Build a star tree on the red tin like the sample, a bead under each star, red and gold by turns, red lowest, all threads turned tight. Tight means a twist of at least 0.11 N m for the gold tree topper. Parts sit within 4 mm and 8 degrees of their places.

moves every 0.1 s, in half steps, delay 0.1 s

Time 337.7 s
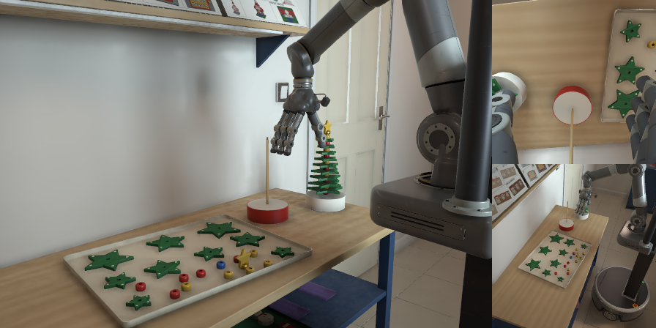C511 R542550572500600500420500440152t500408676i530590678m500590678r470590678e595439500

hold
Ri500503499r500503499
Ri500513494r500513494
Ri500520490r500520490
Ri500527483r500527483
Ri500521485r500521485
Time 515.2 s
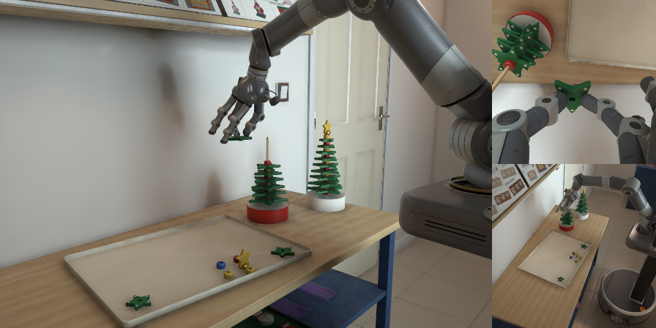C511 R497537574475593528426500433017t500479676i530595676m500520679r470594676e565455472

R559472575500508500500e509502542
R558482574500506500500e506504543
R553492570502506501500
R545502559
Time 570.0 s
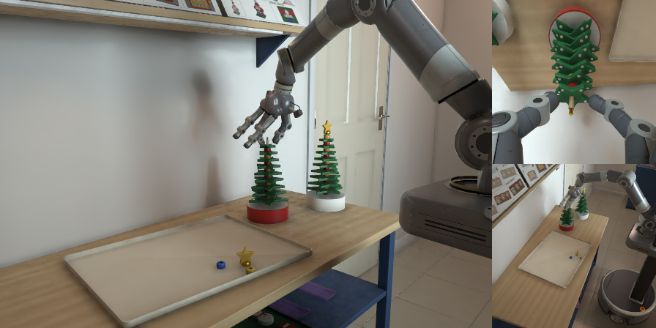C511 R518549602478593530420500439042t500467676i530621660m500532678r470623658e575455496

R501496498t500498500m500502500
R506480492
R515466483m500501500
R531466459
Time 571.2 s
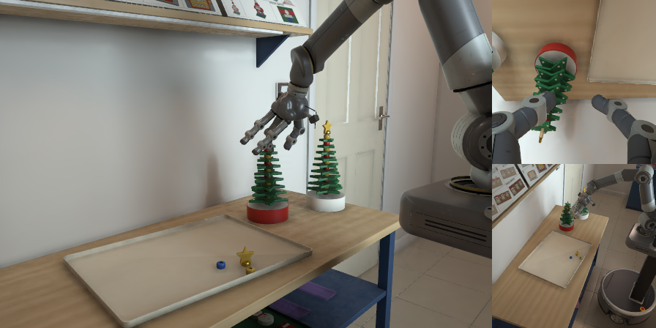C511 R524551567475592531422500437048t500463676i530624657m500534678r470625657e593441475

R476546411501496503500
R473546412501496503500
R473546414502496501500
R473548412502496501500
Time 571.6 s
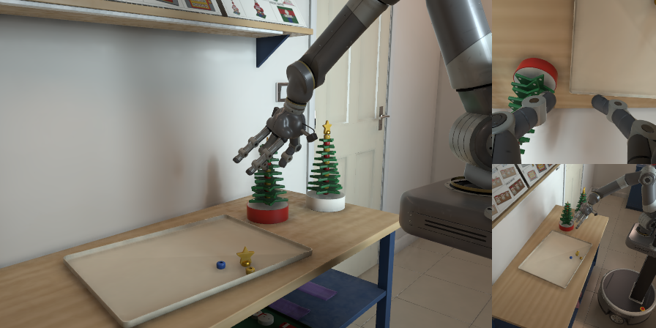C511 R519561548473591532424500435048t500463676i530624657m500534678r470625657e594440469

R473546414501496503500
R474548415501496503500
R473548414502496501500e465514452
R473550414502496501500e462518446
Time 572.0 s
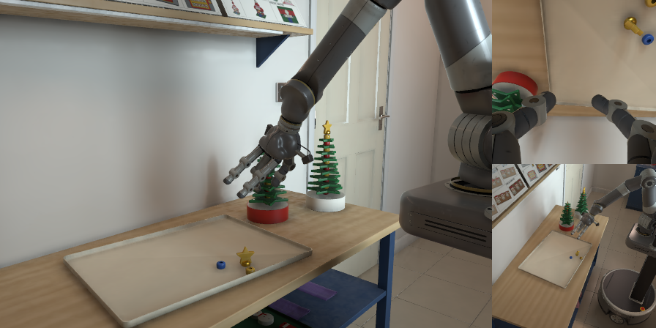C511 R512572529471590533426500433048t500463676i530624657m500534678r470625657e589441462

R474550416501496503500e463522447
R473552418501496503500e463526447
R474554419501496503500
R475558422
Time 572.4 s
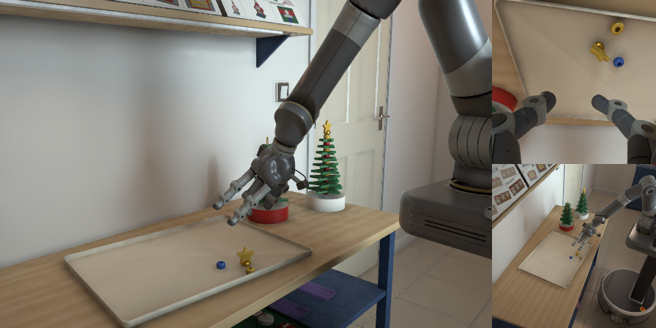C511 R506583510469589533428501431048t500463676i530624657m500534678r470625657e580447449

R479560428502498501500
R481560442
R487556458499498502500
R494546480
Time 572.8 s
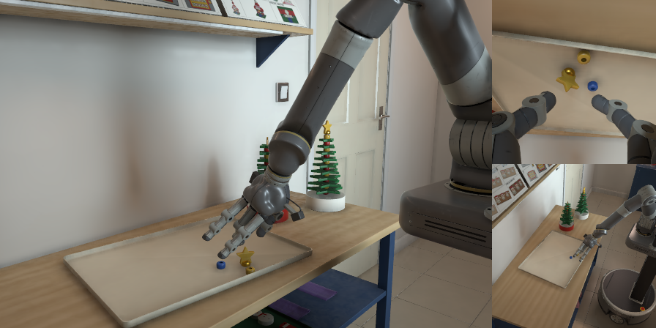C511 R501596494468588535428501430048t500463676i530624657m500534678r470625657e570455437

R498536495
R500520500
hold
hold
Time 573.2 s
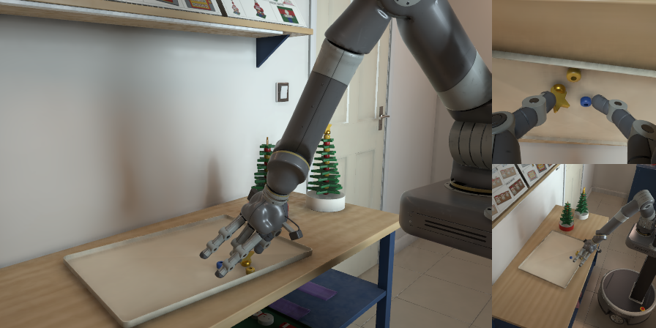C511 R500605492467588534429500430048t500463676i530624657m500534678r470625657e564460436

hold
R501518498t500504500m500495500
R504534497t500505500
R505536498t500505500m500495500
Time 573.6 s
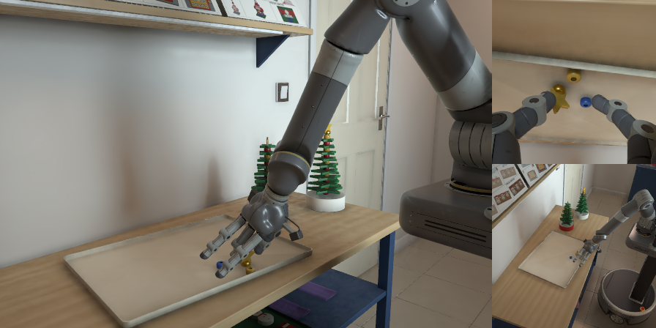C511 R500606492467588533429500430046t500464676i530624657m500533678r470625657e563461437

R505530498t500505500m500495500
R503522499t500505500m500495500
R500516500t500505500m500495500
R500508500t500505500m500495500
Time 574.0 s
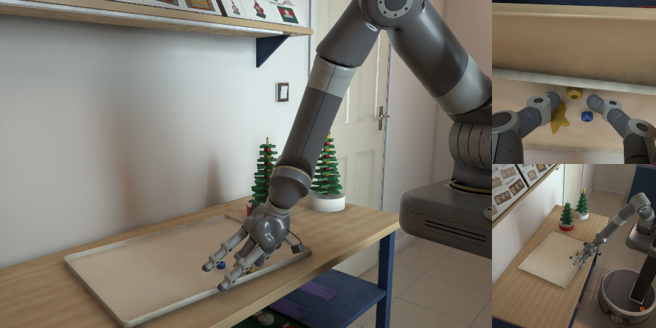C511 R501613491467588534429500430033t500470676i530624657m500527678r470625657e559465437

R502504501t500505500m500495500
Rt500505500m500495500
Rt500505500m500495500
Rt500505500m500495500
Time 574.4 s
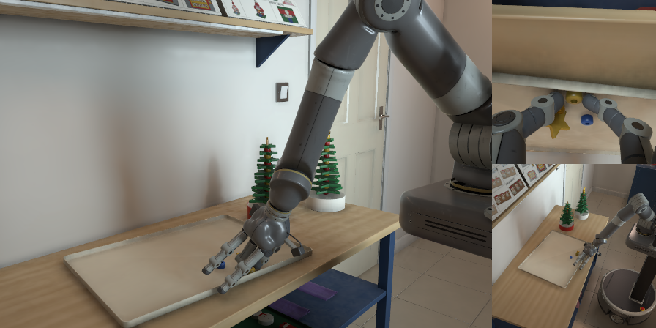C511 R501614491467588534429500430022t500475676i530624657m500521678r470625657e558466437

Rt500506500m500494500
Rt500504499i500499501m500495498r500499501
Rt500507497i500494505m500490495r500496504
Rt500511495i500493506m500485493r500493506
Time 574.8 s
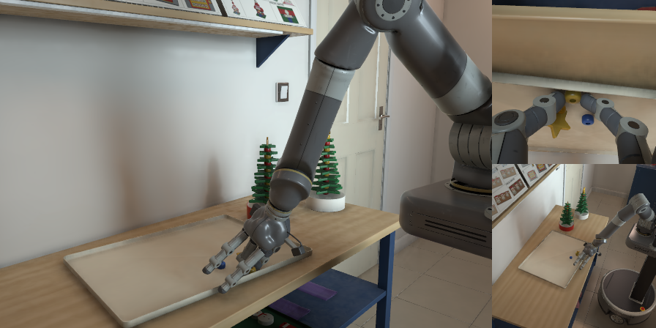C511 R501614491467588534429500430019t500476677i530624657m500518679r470625657e558466437

Ri500492506m500487495r500492506
R498500499t500511496i500492506m500487495r500492506
R498484499i500492506r500492506
R501466503t500509497i500492505m500488496r500492505
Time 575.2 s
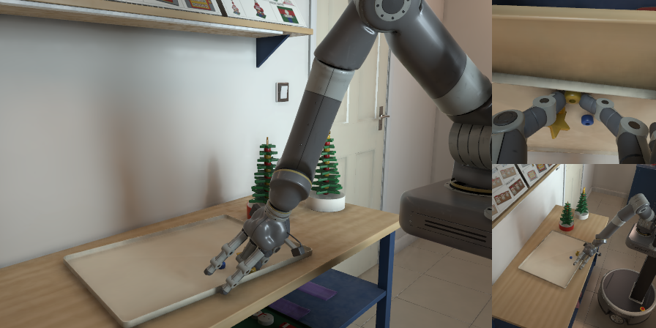C511 R501614491467588534429500430017t500477676i530615665m500517678r470616664e558466437

R503444512t500506498i500492505m500493498r500492505
R504430529t500505498i500492505m500494498r500492505
R506424547i500493504r500493504
R508424562t500506498i500494503m500491497r500493504
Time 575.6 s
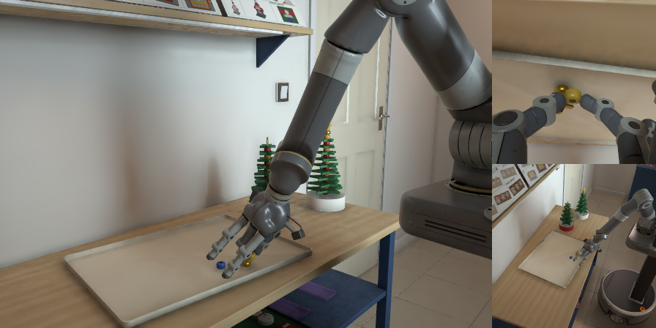C511 R501603494467588533429500430017t500477676i530605671m500518678r470606670e566458439

R510428571t500507498i500496502m500489496r500493504
R511430574t500508498i500495502m500488496r500494503
R509432578t500509497i500495502m500486495
R509436578t500510497m500485494r500497501
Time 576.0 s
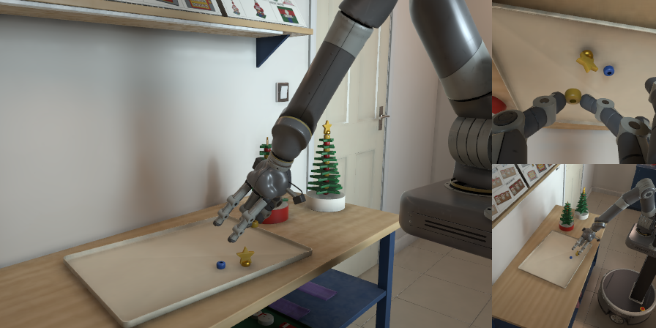C511 R503586509467588533429500430017t500477676i530599674m500518678r470598675e577448451

R510438580
R512438581e535482539
R511438583
R509440582
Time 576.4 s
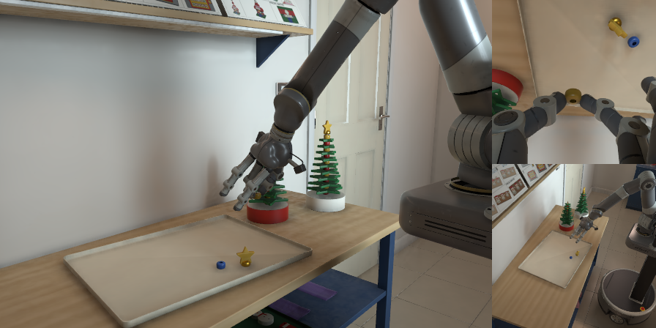C511 R506572527467588533429500430017t500477676i530596676m500518678r470595676e586442461

R510440585
R511442583
R511442583
R510442585
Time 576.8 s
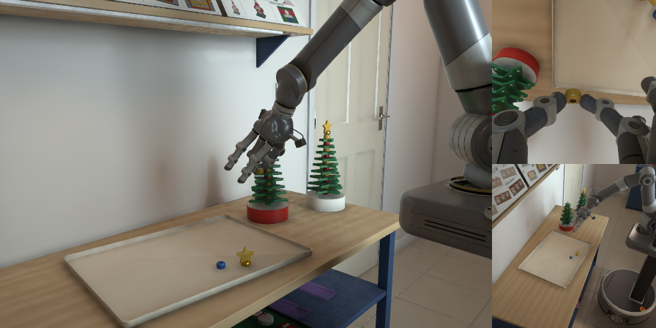C511 R509559545467588533429500430017t500478676i530595676m500518678r470595676e592440469

R510444585
R512446586
R512448586t500508497i500499501m500487495
R511450587502500501500t500509497m500486495
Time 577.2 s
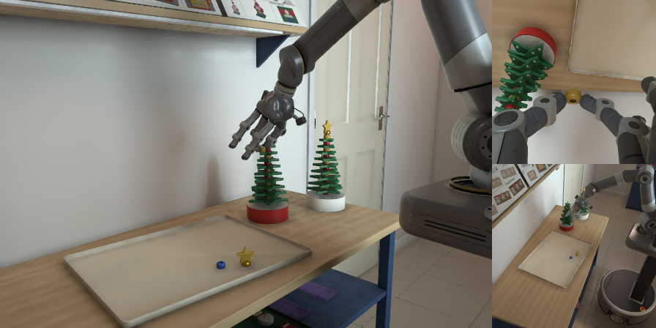C511 R511546564467588533429500430017t500478676i530595676m500518678r470595676e593441476

R512454590t500506498m500490496r500499501
R513458593t500504499i500501499m500493498r500501500
R513472593i500504498r500504498e470522543
R512486590i500506497r500505497
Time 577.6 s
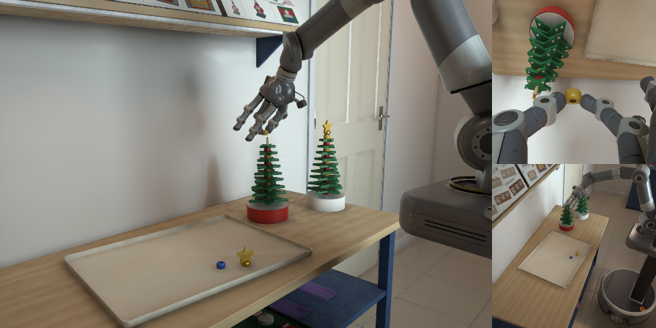C511 R514536584467588533429500430017t500477676i530595676m500518678r470595676e590443484

R509498578r500505497
R510506562
R507512541i500502499r500502499
R503514521r500502500
